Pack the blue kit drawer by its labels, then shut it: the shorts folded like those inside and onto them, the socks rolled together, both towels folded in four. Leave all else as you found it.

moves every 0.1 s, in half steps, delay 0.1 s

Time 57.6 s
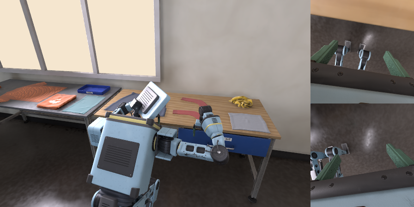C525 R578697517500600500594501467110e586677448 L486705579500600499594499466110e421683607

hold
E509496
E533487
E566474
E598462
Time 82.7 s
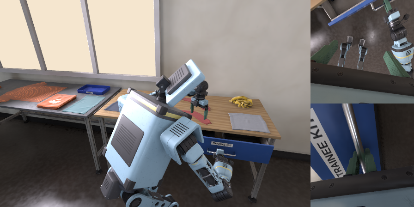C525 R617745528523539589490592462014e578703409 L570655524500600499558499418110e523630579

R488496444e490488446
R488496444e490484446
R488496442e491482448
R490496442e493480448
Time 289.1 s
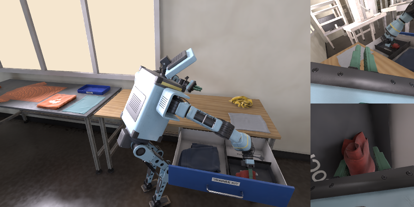C525 R649746461493573432478432430050e599655479 L596643618571505430438552441009e496636704

R506480513
R506472517500500500504
R506468519
R507468521500500500503
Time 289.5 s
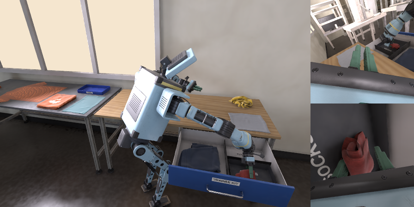C525 R650742464492573432479432430057e600652478 L596643618571505430438552441009e496636704

R507466521
R507466521
R507466521
R507468521498500500505
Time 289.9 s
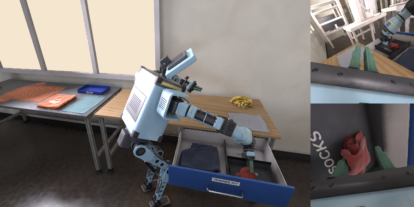C525 R652734469493573432479432429060e601648478 L596643618571505430438552441009e496636704

R507468521
R507468521502500500500
R505462524510500497500e500470484
R501460524518500496500e494464470
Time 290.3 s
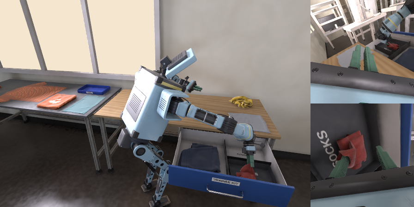C525 R653727474493574433479433429065e602644476 L596643618571505430438552441009e496636704

R499458524522498495500
R497458525522498495500
R493458523522500495500
R491458523524500495500
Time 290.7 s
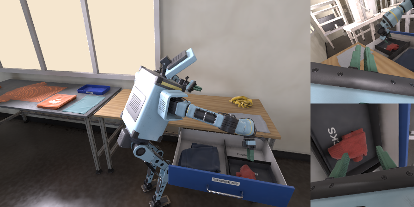C525 R653718480497584446477446419065e599637468 L596643618571505430438552441009e496636704

R490458521524500495500
R489458522522500495500
R489458524522498495500
R489458524522498495500
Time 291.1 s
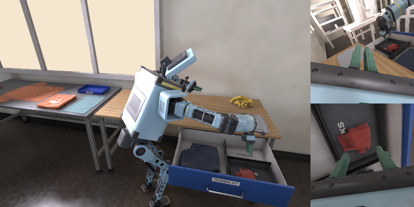C525 R650708485501592461476462411065e593633459 L596643618571505430438552441009e496636704

R490462521520500496500
R490468519518500496500
R494474515514500496500
R495480511510500499500
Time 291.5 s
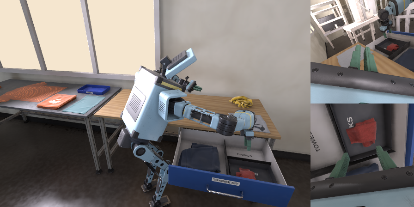C525 R648701489504596474475475406065e590631455 L596643618571505430438552441009e496636704

R499488506506500499500
R500496502
hold
hold
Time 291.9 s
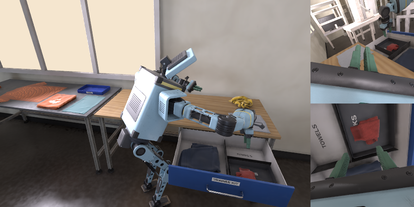C525 R648698491505598478475480405065e589630453 L596643618571505430438552441009e496636704

hold
R499508490
R498516480502500500503
R498522470
R500528466504500500495
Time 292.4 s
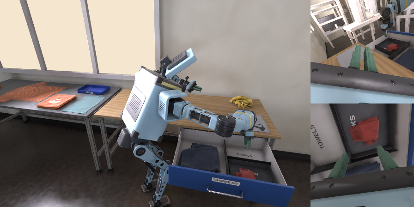C525 R647700488505598479475481405068e587631452 L596643618571505430438552441009e496636704

R499536462
R499544456504498500500
R498550454506498497500
R498554454506500497500
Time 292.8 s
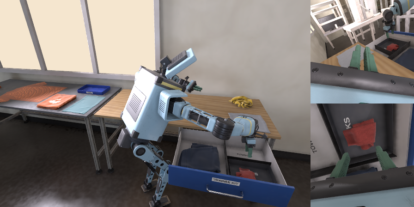C525 R647710478506598483476485404063e583633447 L596643618571505430438552441009e496636704

R499558458
R499560460504500500496e496504497
R499562462506500499500
R502562464506500497500
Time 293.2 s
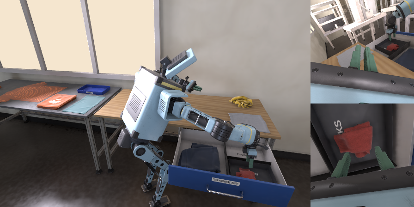C525 R647724468506599486476488404059e582634447 L596643618571505430438552441009e496636704

R500568468506500497500
R499568474
R500566480504500500500
R500562484506500499503
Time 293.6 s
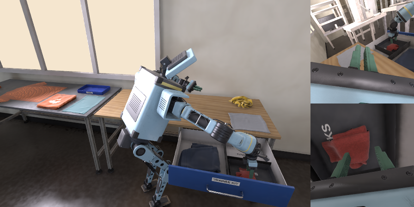C525 R647739462507599490475492403059e584639449 L596643618571505430438552441009e496636704

R501554490
R499546494504500498495
R500538498
R500530498502500500490
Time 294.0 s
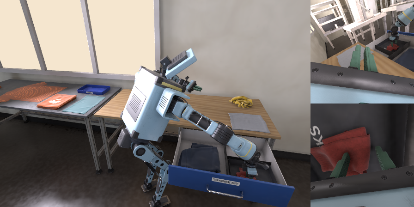C525 R647748460508599492475495403057e585643452 L596643618571505430438552441009e496636704

R498520498
R497516494498500500494
R498516496
R495514495496500502496
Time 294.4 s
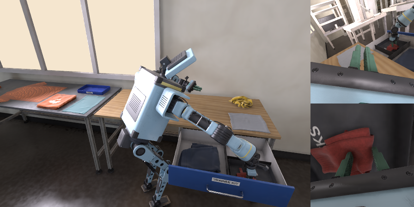C525 R647749461510599495475497403046e585645452 L596643618571505430439552441009e496636704

hold
R497516492496500502494
hold
R495516493496500502495
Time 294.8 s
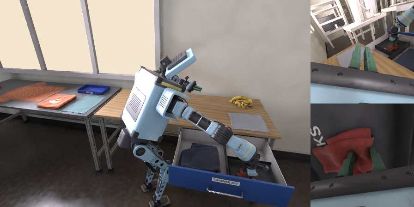C525 R648749461510599495475498403037e585645452 L596643618571505430439552441009e496636704

hold
R495516493496500502495
hold
R495516493496500502494
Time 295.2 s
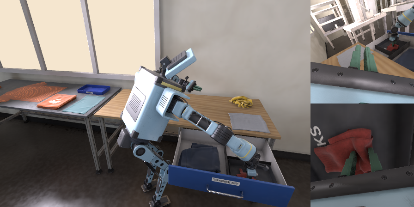C525 R648749461510599496475498403029e585645452 L596643618571505430439552441009e496636704

hold
R495516493496498502494
hold
R495516493496500502493
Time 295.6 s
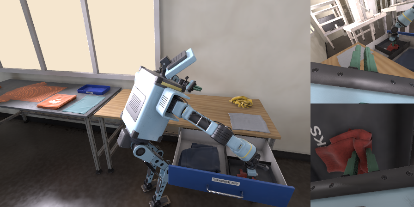C525 R648749461510599496476498403020e585645452 L596643618571505430439552441009e496636704

hold
R495516495496500502495
hold
R495516495498500502495
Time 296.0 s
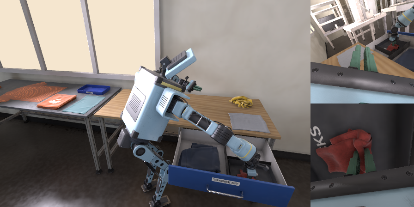C525 R648749461510599495475498403013e585645452 L596643618571505430439552441009e496636704

hold
hold
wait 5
R496508497e504496503
R496500497
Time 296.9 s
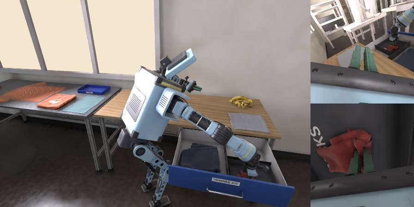C525 R648749461510599496475498403009e586645452 L596643618571505430439552441009e496636704

R498492498
R498482498498500500500
R498474502
R500468504
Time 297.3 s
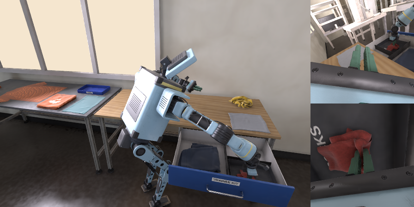C525 R647746461509599495476497403008e584642450 L596643617571505430438552441009e496636704

R500462504
R500460504
R501456506
R499454508
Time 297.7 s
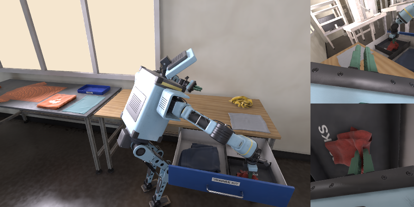C525 R647738462509599495476497403007e582638447 L596643618571505430438552441009e496636704

R499450510
R499448512
R499448512498500500500
R499448512
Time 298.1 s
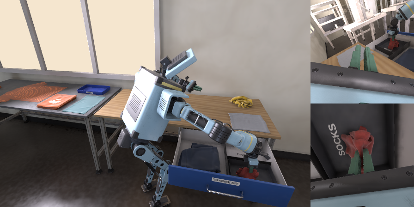C525 R647727464509599494475497403007e579635444 L596643618571505430438552441009e496636704

R500450514
R500450516
R500450516
R500448516
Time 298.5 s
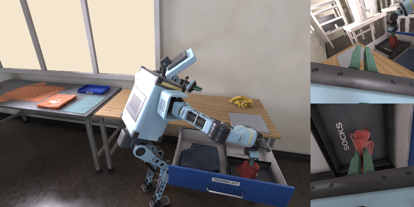C525 R647715468509599494476496403007e576632442 L596643618571505430438552441009e496636704

R500450516
R500450516
R500450518498500502500
R500450518
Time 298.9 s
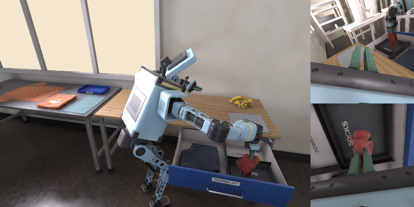C525 R647704471509599494475496403007e576630442 L596643618571505430438552441009e496636704

R500450518
R500450516
R500452518
R500454516
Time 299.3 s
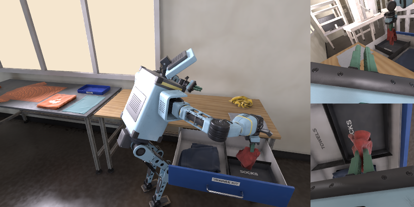C525 R647693475509599493475496403007e576629442 L596643618571505430438552441009e496636704

R502458514e508488503
R502462514e506486503
R501464512
R501468510
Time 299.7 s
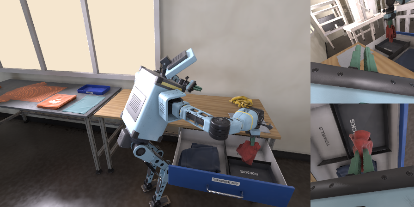C525 R647683478509599493475496403007e577627443 L596643618571505430438552441009e496636704

R501472508
R501476506
R501480506
R501482506
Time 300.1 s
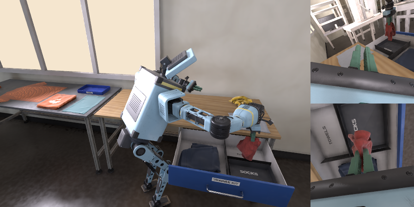C525 R647677480509599493475496403007e578626443 L596643618571505430438552441009e496636704

hold
R502498500498500500500
hold
hold
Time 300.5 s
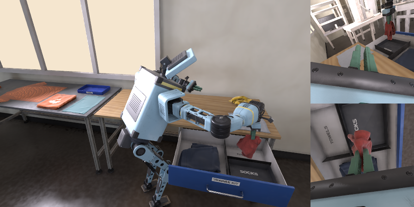C525 R648676481509599493475495403007e579626444 L596643618571505430438552441009e496636704

hold
hold
hold
hold
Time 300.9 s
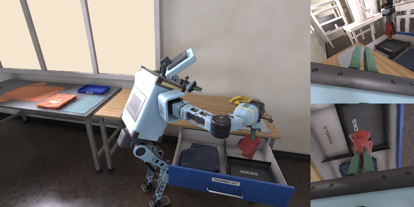C525 R648676481508599492475495403007e579626444 L596643618571505430438552441009e496636704

hold
hold
hold
hold
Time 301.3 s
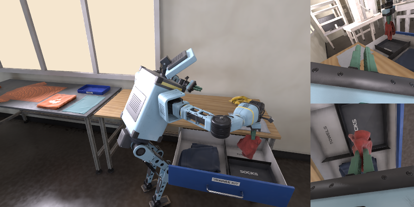C525 R648676481508599492475495403007e579626444 L596643618571505430438552441009e496636704

R498490502 L500500500500500500505
R498480504502502500500 L500500500498500502503
R499476508
R499474510502502498500 L500500500498498502500
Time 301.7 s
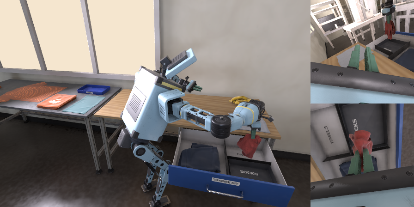C525 R648673481508599493474496403007e579625444 L596643618571505430438551440012e496636704

R497470512 L500500500496498502500
R496468515500504500500 L500500500496500502503
R496466519502504500500 L500500500
R495464523502504500500 L500500500498500502503
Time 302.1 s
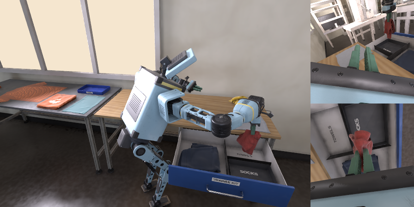C525 R647666484509599494472497404007e580624445 L596643618572505430438549439015e496636704

R493464525502504500500 L500500500497500504500
R491462527502504498500 L500500500497500504503
R490460531502506500500 L500500500496500502500
R488458538502506500500 L500500500497500504500
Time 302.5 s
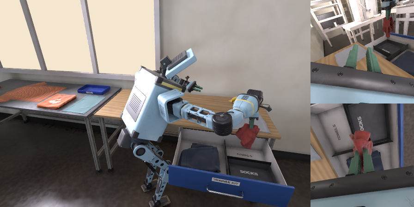C525 R646659489510599495470498405007e581623446 L596643617571505430436546438021e496636704

R489456540502506498500 L500500502495500505500
R487458544502506498500 L500500500495500505506
R484456548504506500500 L500502500495498505500
R482456551504506500500e519476524 L500500500495498505503
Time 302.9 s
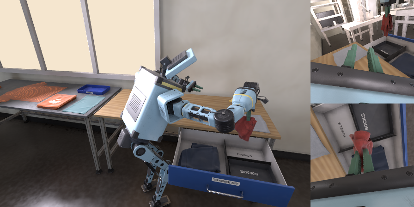C525 R642648500511599496465501406007e586620451 L596643618571505430435541436027e496637704

R482458553502506500500 L500500500495500505500
R482458555502508498500 L500500500497500504503
R480460555504508498500 L500500500497500504500
R481462557504506500500 L498498500495500505503
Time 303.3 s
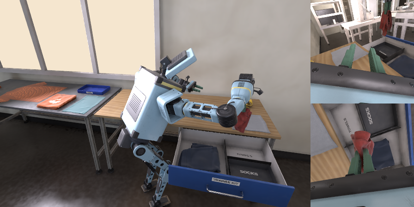C525 R638639511512599498460503409007e591615457 L596644618572505430434536434033e496636704

R481462557504506500500e520472534 L500500500495500507500
R481464559504506498500e512460529 L500500500495500507503
R479464559502506498500e510452533 L500500500495500505500
R479466559502508500500e510456535 L500502500495500505503
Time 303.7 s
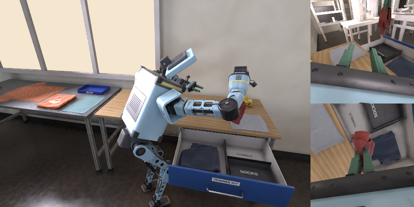C525 R635632523513599500456506410007e594609462 L596643617571505430432531433039e496636704

R479468559504508500500 L500500502495498505500
R479470559504506498500 L500500500495498505503
R479470561504506498500 L500500500495500505500
R479470561504508498500 L500500500495500505503
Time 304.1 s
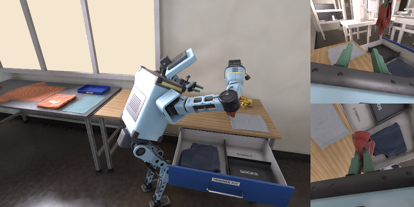C525 R629623538514599501451508413007e597600473 L596643617572504431432525431045e496637704

R479472561504508500500 L500500500497500504500
R477472561504506500500 L500500500497500504503
R477474561504506498500e504466548 L500500500495500507500
R477476563504506498500 L500500500495500507503
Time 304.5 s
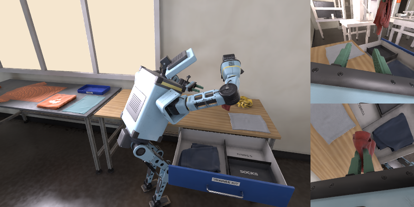C525 R625617551515599503446511417007e599594484 L596643618572505430431520431051e496636704

R477476563502506498500 L498498500495500505500
R477476563502506500500 L500500500495500505503
R477478563504508500500 L500502500495498505500
R477480563504508498500 L500500500495498505503
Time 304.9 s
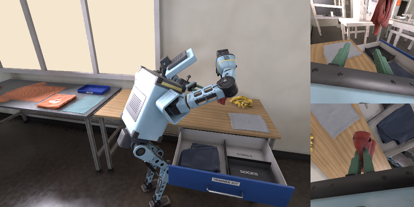C525 R620612565517599504442513420007e600588496 L596643618571505430430514430057e496637704

R477482561504506498500 L500500500495500505500
R479484559504506498500 L500500500497500504503
R480486555504506498500 L500500500497500504500
R480488553504506498500e489480544 L500498500497500504500
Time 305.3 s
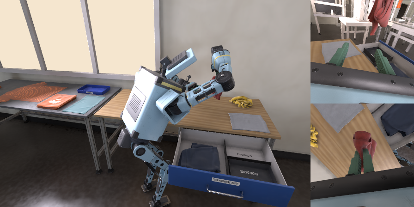C525 R615608577518598505438515423007e599585505 L596644618572505430430510429063e496637704

R482490549e487480542 L500500500497500504500
R483492546502504500500 L500500500497500504504
R485492542502506500500 L500500500496500502500
R485494540502504500500 L500500500496500502500
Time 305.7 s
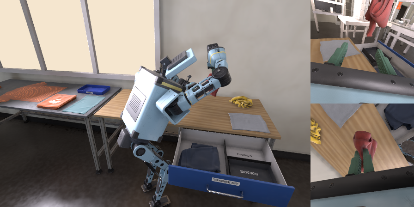C525 R611605590519598506435517426007e596581517 L596643617572505430430505429067e496636704

R486496536502504500500 L500502500496500502500
R488498534502504498500 L500500500498500502500
R489498529502502498500 L500500500498500502500
R489498527502502500500 L500500500498500502503
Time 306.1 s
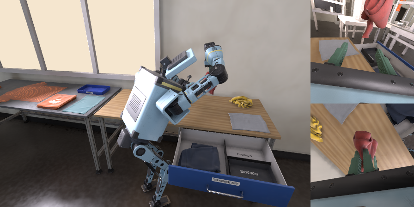C525 R608605598521598506433519428007e594580524 L596643617571505430430502429067e496636704

R491498523502502500500 L500500500498500502500
R492500519502502498500 L500500500498500502500
R495500513
hold
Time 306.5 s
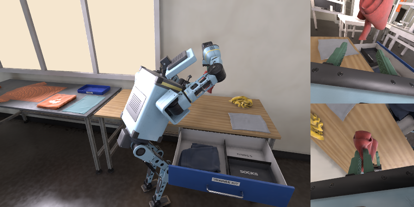C525 R606604602521597507432520429007e593579528 L596643618571505430430500429070e496636704

hold
hold
hold
hold
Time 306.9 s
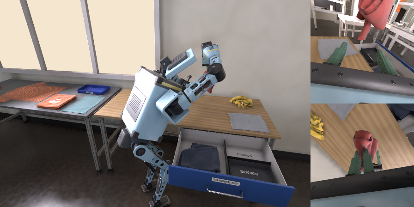C525 R606604603522597507432520429007e593579528 L596643617571505430430500429070e496636704

hold
hold
E501499
E516492
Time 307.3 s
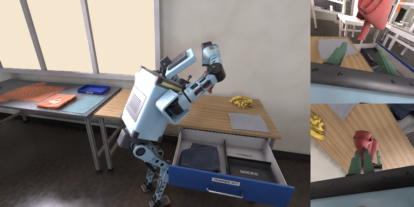C525 R606604603521597507432520429007e593579528 L596643617571505430430500429070e496636704

E545479
E578464
E603452
E611449
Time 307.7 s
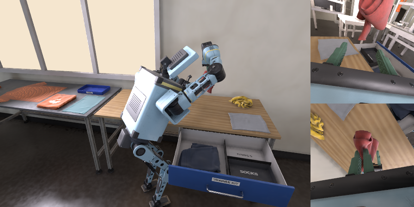C525 R606604603521597507432520429007e593579528 L596643617571505430430500429070e496636704

E600454
E570468
hold
hold
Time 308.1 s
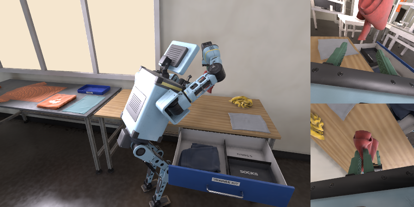C525 R606604603521597507432520429007e593579528 L596643618571505430430500429070e496636704

hold
hold
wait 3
R495500504
R489502510
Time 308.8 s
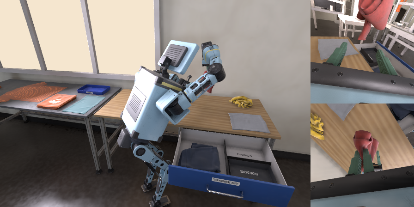C525 R606604603521597507432520429007e593579528 L596643617571505430430500429070e496636704

R481502517
R475502520
R472502521
R467502520e487490518
